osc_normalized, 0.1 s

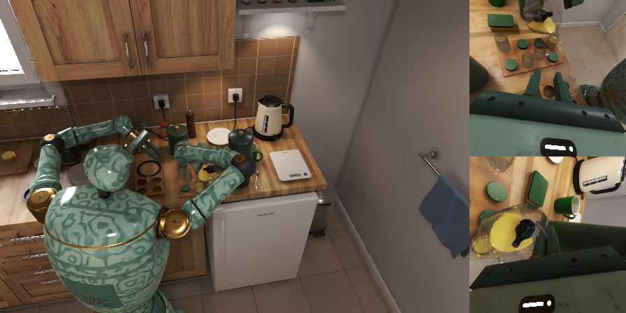R 543 -258 160, 62 -41 -66, 54 -38 75, 3. L 523 2 162, -14 -77 -62, -99 14 5, 27. Base. Camera -591 -523 1215, 74 10 -67, 16 -99 2

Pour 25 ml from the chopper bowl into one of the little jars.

[0.000, 0.000, 0.000, 0.000, 0.000, 0.000, 1.00, 0.000, 0.000, 0.000, 0.000, 0.000, 0.000, 0.52, 0.000, 0.000, 0.000]
